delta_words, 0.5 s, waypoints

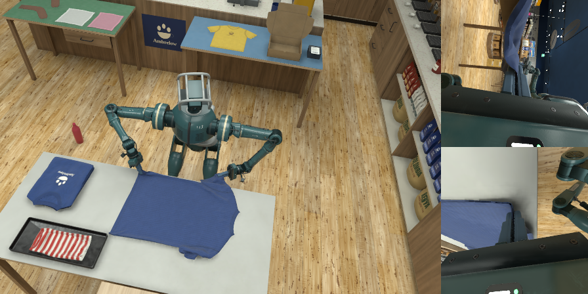R -382 1786 1323, 33 89 -32, 18 28 94, 3. L 125 1820 1343, -91 0 -42, -6 -99 12, 3. Base. Camera 2618, 5 75 66, 100 -7 0

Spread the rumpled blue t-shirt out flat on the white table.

R left 1 up 6 near 3 open 2 L left 3 up 44 near 13 tipaway 20 cw 1 tipright 2 close 3 B500500500
